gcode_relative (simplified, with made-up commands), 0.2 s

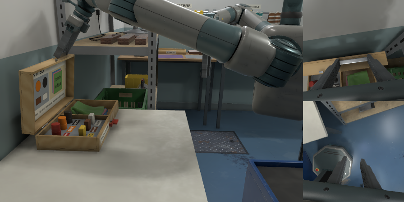R 395 -245 158, 0 0 -100, 0 -100 0, 40. L 869 236 283, 48 23 -85, 43 -90 0, 80. Base. Camera 47 1009 426, 44 -84 -31, -88 -47 1

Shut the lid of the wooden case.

T2 G91 G1 X-18.3 Y-8.2 Z-1.2 A0.9 B-1.7 C-0.1 S75.9
